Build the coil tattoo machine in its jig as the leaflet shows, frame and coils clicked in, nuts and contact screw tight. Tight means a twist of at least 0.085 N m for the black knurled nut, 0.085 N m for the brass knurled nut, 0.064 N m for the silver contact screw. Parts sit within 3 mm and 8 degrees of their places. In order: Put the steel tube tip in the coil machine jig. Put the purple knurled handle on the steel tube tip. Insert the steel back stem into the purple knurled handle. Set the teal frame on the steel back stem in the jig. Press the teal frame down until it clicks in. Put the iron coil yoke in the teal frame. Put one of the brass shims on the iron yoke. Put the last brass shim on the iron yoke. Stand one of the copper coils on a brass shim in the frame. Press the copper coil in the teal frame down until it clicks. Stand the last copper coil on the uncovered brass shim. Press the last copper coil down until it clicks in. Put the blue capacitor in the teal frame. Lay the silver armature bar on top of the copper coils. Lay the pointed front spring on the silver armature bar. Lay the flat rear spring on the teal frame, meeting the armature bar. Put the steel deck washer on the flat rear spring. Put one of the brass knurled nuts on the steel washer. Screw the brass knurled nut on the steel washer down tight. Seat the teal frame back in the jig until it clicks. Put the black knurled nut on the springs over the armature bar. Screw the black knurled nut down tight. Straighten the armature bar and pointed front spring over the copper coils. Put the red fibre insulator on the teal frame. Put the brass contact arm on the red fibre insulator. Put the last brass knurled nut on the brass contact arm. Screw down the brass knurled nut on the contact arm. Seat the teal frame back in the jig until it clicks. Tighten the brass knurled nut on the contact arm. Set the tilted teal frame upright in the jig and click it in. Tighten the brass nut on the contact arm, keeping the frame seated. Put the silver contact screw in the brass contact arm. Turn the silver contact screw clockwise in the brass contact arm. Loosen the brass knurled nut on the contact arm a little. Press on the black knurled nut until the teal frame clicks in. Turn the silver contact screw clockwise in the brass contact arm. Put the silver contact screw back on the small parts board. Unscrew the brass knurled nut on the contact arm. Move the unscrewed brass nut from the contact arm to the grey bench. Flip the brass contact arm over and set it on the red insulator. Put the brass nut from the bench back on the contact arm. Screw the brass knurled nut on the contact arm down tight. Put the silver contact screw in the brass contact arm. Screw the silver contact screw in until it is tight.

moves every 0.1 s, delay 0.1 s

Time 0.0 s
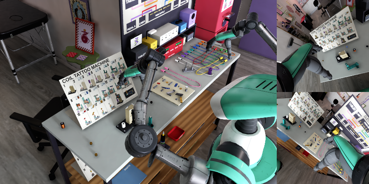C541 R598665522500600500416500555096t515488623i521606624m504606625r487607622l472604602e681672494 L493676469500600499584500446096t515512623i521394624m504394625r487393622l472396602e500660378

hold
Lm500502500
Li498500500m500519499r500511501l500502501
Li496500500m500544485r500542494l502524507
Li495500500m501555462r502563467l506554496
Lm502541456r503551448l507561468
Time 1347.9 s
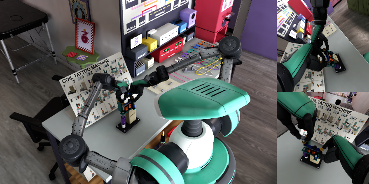C541 R491722498470590468423497564003t515534624i516560625m506545563r490542556l478542551e601643496 L477709483503600502442503419005t516467624i516439625m507455563r490457557l478458551e441683386

Lt501502500i499498500m500501502r500500502
Lm500501502r500500502l501500502
Lt501499500i499501500r500500502
Lt501495499i501505499m500500502
Lt500491499i501510499
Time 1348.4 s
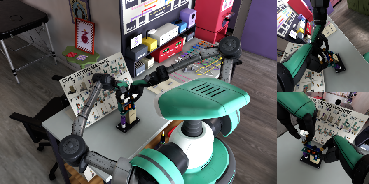C541 R491722498470590468423497564003t515534624i516560625m506545563r490542556l478542551e601643496 L477709483503600502442503419010t517470624i515435625m507456567r490458560l479459554e441683386

Lt501488498i502512498r500500501
Lt498491498l500500501
hold
Lt497491497i502509497m500500501
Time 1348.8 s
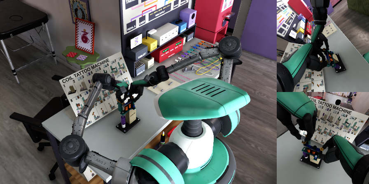C541 R491722498470590468423497564003t515534624i516560625m506545563r490542556l478542551e601643496 L477709483503600502442503419003t517465624i516439625m507456568r490458561l479459555e441683386

Li503510497
Lt497490498i504510497
Li504510497
Lt498489498i503511497
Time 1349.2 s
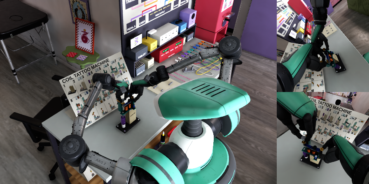C541 R491722498470590468423497564003t515535624i516560625m506545563r490542556l478542551e601643496 L477709483503600502442503418002t512465623i519440626m507456569r490458562l478459555e441683386

Lt500489498i502510497
Li501510497
Lt498499500i503500500
Lt496503500i504497500r500500501
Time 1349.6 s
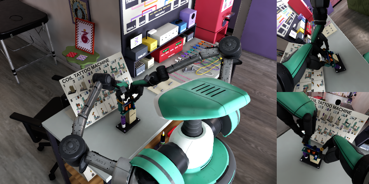C541 R491722498470590468423497564003t515535624i516560625m506545563r490542556l478542551e601643496 L477709483503600502442503418000t506461623i524444625m507456569r490458562l478459555e441683386

Li504496500
Lt500505500i500495500
Lt507507500i494494500
Lt512507500i489494500
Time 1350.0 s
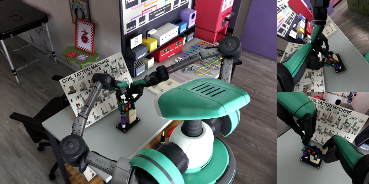C541 R491722498470590468423497564003t515534624i516560625m506545563r490542556l478542551e601643496 L477709483503600502442503418001t503464623i528441625m507456569r490458562l478459555e441683386

Lt512504500i489496500
Lt508499500i494501500
Lt503493499i498507499
Lt501489498i501512498
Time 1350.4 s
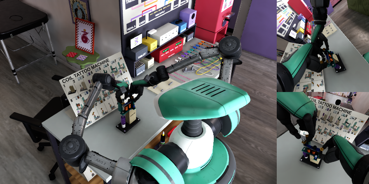C541 R491722498470590468423497564003t515534624i516560625m506545563r490542556l478542551e601643496 L477709483503600502442503419009t516469623i516435625m507456569r490458562l478459556e441683386

Lt498490498i501511498
hold
Lt498492498i502509498
Lt498491498i503509498
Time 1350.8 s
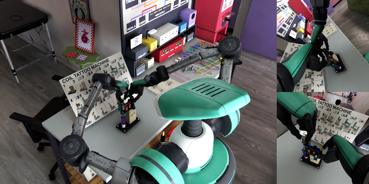C541 R491722498470590468423497564003t515535624i516560625m506545563r490542556l478542551e601643496 L477709483503600502442503419003t515465623i516440625m507456569r490458562l478459556e441683386

Li504509497
Lt498490498i504510497
Lt498489498i503510497
Lt499489498i502510497
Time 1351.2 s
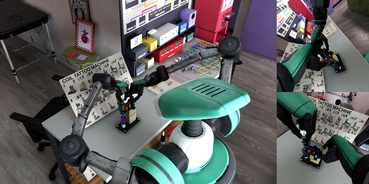C541 R491722498470590468423497564003t515535624i516560625m506545563r490542556l478542551e601643496 L477709483503600502442503418001t511464624i520441625m507456569r490458562l478459556e441683386

Lt501489498
Lt498498500i503501500
Lt497501500i504498500
Lt496502500i505497500
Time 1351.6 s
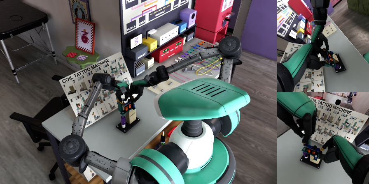C541 R491722498470590468423497564003t515535624i516560625m506545563r490542556l478542551e601643496 L477709483503600502442503418000t506462624i525444625m507456569r490458562l478459556e441683386

Lt498504500i502496500
Lt504506500i497494500
Lt510507500i491494500
Lt513505500i488495500
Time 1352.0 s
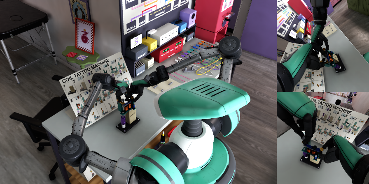C541 R491722498470590468423497564003t515535624i516560625m506545563r490542556l478542551e601643496 L477709483503600502442503418003t504465624i527440625m507456569r490458562l478459556e441683386

Lt509501499i491499500
Lt505496499i496505500
Lt501491498i500510498
Lt500489498i501511498
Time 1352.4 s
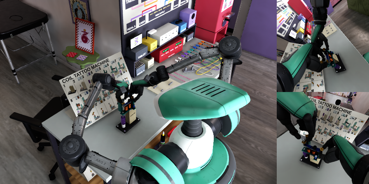C541 R491722498470590468423497564003t515535624i516560625m506545563r490542556l478542551e601643496 L477709483503600502442503419007t517468623i515436625m507456569r490458562l478459556e441683386

Lt498491498i501509498
Li502509498
Lt497492498i503509497
Lt498491498i504510497
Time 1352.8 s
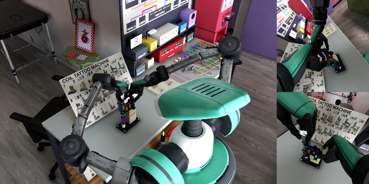C541 R491722498470590468423497564003t515535624i516560625m506545563r490542556l478542551e601643496 L477709483503600502442503419003t515465623i516439625m507456569r490458562l478459556e441683386

Lt498490498i504510497
Lt498489498i503510498
Lt499489498i503510497
Lt500489498
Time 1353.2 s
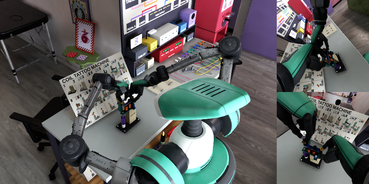C541 R491722498470590468423497564003t515535624i516560625m506545563r490542556l478542551e601643496 L477709483503600502442503418000t510464624i521442625m507456569r490458562l478459556e441683386

Li500509497
Lt498500500i503499500
Lt496503500i505497500
Lt497504500i504496500
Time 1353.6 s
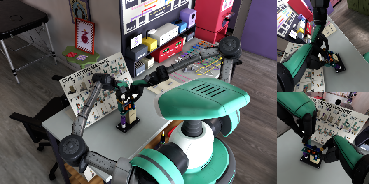C541 R491722498470590468423497564003t515535624i516560625m506545563r490542556l478542551e601643496 L477709483503600502442503418000t506461623i525445625m507456569r490458562l478459556e441683386

Lt501506500i499494500
Lt508507500i493493500
Lt512506500i488494500
Lt512502500i490498500
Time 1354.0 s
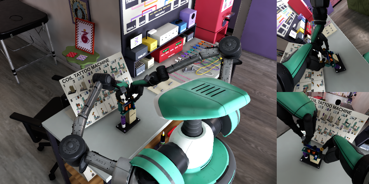C541 R491722498470590468423497564003t515535624i516560625m506545563r490542556l478542551e601643496 L477709483503600502442503419005t506467624i525438625m507456569r490458562l478459556e441683386

Lt507498500i494503500
Lt503492499i499508499
Lt500489498i501511498
Lt498491498i502510498
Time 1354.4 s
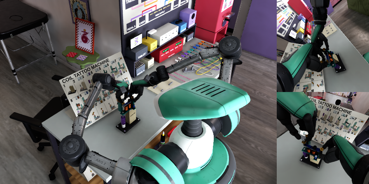C541 R491722498470590468423497564003t515535624i516560625m506545563r490542556l478542551e601643496 L477709483503600502442503419004t517466623i516439625m507456569r490458562l478459556e441683386

hold
Lt497492498
Lt498491498i503509498
Lt498490498
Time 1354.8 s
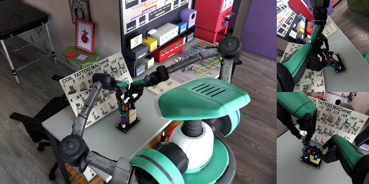C541 R491722498470590468423497564003t515535624i516560625m506545563r490542556l478542551e601643496 L477709483503600502442503419002t514465624i517440625m507456569r490458562l478459556e441683386

Lt498490497i504510497
Lt499489498i503510497
Lt499489498i502510497
Li501509497
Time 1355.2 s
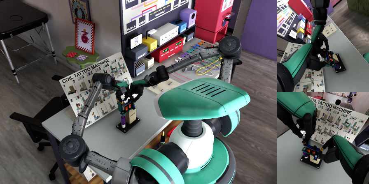C541 R491722498470590468423497564003t515535624i516560625m506545563r490542556l478542551e601643496 L477709483503600502442503418000t509463623i522442625m507456569r490458562l478459556e441683386

Lt498499500i503501500
Lt496502500i504498500
Lt495503500i504496501
Lt499504500i501495500
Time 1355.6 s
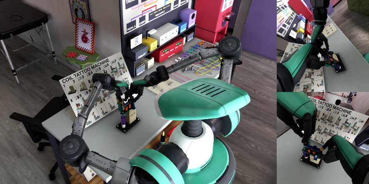C541 R491722498470590468423497564003t515535624i516560625m506545563r490542556l478542551e601643496 L477709483503600502442503418000t505462624i526444625m507456569r490458562l478459556e441683386

L501500500t505506500i495493500
Lt511506500i490494500
Lt513505500i489496500
Lt509500500i493500500
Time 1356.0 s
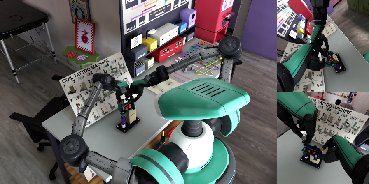C541 R491722498470590468423497564003t515535624i516560625m506545563r490542556l478542551e601643496 L478710483503600502442503419006t509468624i523437625m507456569r490458562l478459556e441683386

Lt504495499i497506499
Lt501490498i500510498
Lt500489498i501511498
Lt498491498
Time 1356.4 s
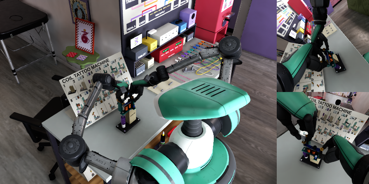C541 R491722498470590468423497564003t515535624i516560625m506545563r490542556l478542551e601643496 L478710483503600502442503419004t517466623i516439625m507456569r490458562l478459556e441683386

Lt497492498i502509498
Lt497491497i503509497
Lt497491497i504510497
Lt498490498i504510497
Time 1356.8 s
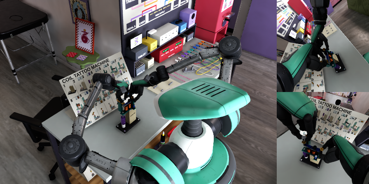C541 R491722498470590468423497564003t515535624i516560625m506545563r490542556l478542551e601643496 L478709483503600502442503419002t514465624i517440625m507456569r490458562l478459556e441683386

Lt499489498i504510497
Lt500489498
Li501509497
Lt502490498i500509497
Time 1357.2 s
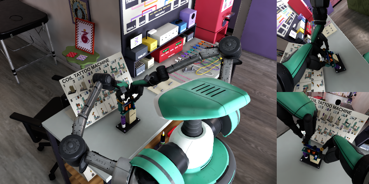C541 R491722498470590468423497564003t515535624i516560625m506545563r490542556l478542551e601643496 L477709483503600502442503418000t507462623i523443625m507456569r490458562l478459556e441683386

Lt497500500i503499500
Lt495502500i505496501
Lt496504500i503494501
Lt502506500i498493501
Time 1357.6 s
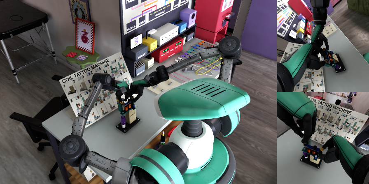C541 R491722498470590468423497564003t515535624i516560625m506545563r490542556l478542551e601643496 L477709483503600502442503418000t504462624i527444625m507456569r490458562l478459556e441683386

Lt509507500i492494500
Lt513506500i488495500
Lt511502500i491499500
Lt506497499i496503499
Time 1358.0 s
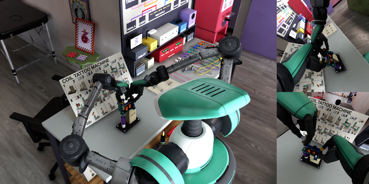C541 R491722498470590468423497564003t515535624i516560625m506545563r490542556l478542551e601643496 L478710483503600502442503419008t511469624i520436625m507456569r490458562l478459556e441683386

Lt502491498i500509498
Lt500489498i501511498
Lt498491498
hold
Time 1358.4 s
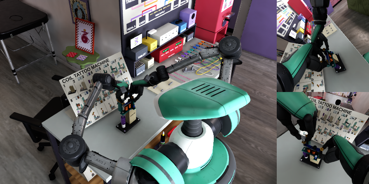C541 R491722498470590468423497564003t515535624i516560625m506545563r490542556l478542551e601643496 L478709483503600502442503419003t517465623i516439625m507456569r490458562l478459556e441683386

Lt497492498i502509497
Lt497491498i503509497
Lt497490498i504510497
Lt498490498i504509498
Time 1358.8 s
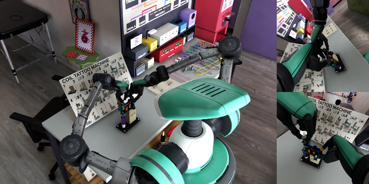C541 R491722498470590468423497564003t515535624i516560625m506545563r490542556l478542551e601643496 L478709483503600502442503419002t513465623i517441625m507456569r490458562l478459556e441683386

Lt498489498i504510498
Lt499489498
Li501509497
Lt496499500i503499500
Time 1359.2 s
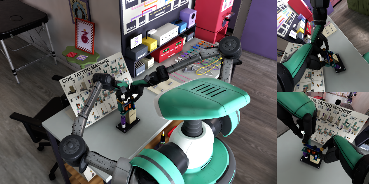C541 R491722498470590468423497564003t515535624i516560625m506545563r490542556l478542551e601643496 L478709483503600502442503418000t509462624i524445625m507456569r490458562l478459556e441683386

Lt494502500i505494501
Lt494503499
Lt499504500i500493501
Lt506506500i494493500
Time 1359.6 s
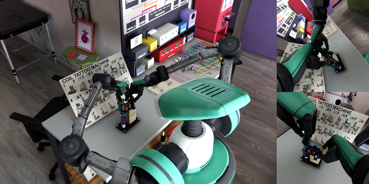C541 R491722498470590468423497564003t515535624i516560625m506545563r490542556l478542551e601643496 L478710483503600502442503418000t503463624i528442625m507456569r490458562l478459556e441683386

Lt512506500i489494500
Lt512505500i489496500
Lt508500499i494502499
Lt503494499i498507499
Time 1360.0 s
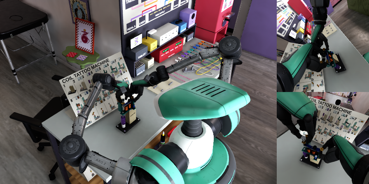C541 R491722498470590468423497564003t515535624i516560625m506545563r490542556l478542551e601643496 L478710483503600502442503419009t514469624i518435626m507456569r490458562l478459556e441683386

Lt501489498i501511498
Lt498490498i501510498
hold
Lt498492498i502509498
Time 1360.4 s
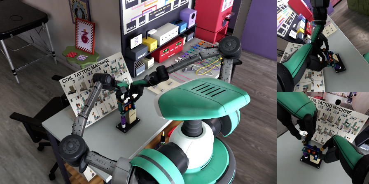C541 R491722498470590468423497564003t515535624i516560625m506545563r490542556l478542551e601643496 L478709483503600502442503419003t517465623i516439625m507456569r490458562l478459556e441683386

Lt498491498i503509498
Lt498490498i504509497
Lt498490498i504510497
Lt498489498i503510497
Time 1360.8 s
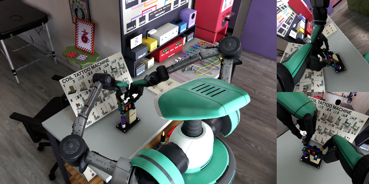C541 R491722498470590468423497564003t515535624i516560625m506545563r490542556l478542551e601643496 L478709483503600502442503418001t511465624i519441625m507456569r490458562l478459556e441683386

Lt500489498i502510498
Lt501489498
Lt498498500i502501500
Lt497501500i504498500
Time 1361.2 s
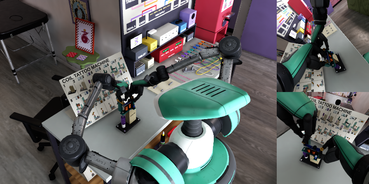C541 R491722498470590468423497564003t515535624i516560625m506545563r490542556l478542551e601643496 L477709483503600502442503418000t507461624i524444626m507456569r490458562l478459556e441683386

Lt496502500i505497500
Lt498503500i502496500
Lt504506500i497494500
Lt510507500i491494500
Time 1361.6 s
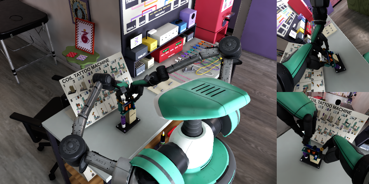C541 R491722498470590468423497564003t515535624i516560625m506545563r490542556l478542551e601643496 L477710483503600502442503418000t503463624i528441625m507456569r490458562l478459556e441683386

Lt513505500i488495500
Lt509501499i491499499
Lt504496499i496505499
Lt501491498i500510498
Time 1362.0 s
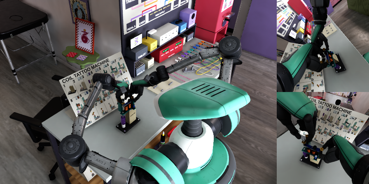C541 R491722498470590468423497564003t515535624i516560625m506545563r490542556l478542551e601643496 L478710483503600502442503419009t516469624i516435625m507456569r490458562l478459556e441683386

Lt501489498i502511498
Lt499491498
Lt498492498i502509498
L500500499t497491498i502509498
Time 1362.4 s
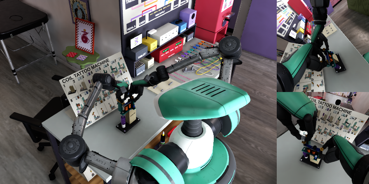C541 R491722498470590468423497564003t515535624i516560625m506545563r490542556l478542551e601643496 L478709483503600502442503419003t517465623i516439625m507456569r490458562l478459556e441683386

Lt497491498i503509497
Lt498490498i504510497
Lt498489498i504510497
Lt499489498i503510498
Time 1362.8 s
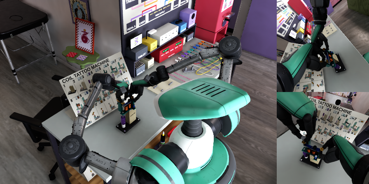C541 R491722498470590468423497564003t515535624i516560625m506545563r490542556l478542551e601643496 L477709483503600502442503419002t511465624i519441625m507456569r490458562l478459556e441683386

Lt500489498
Lt502490498i500509497
Lt498500500i503500500
Lt496503500i505497500
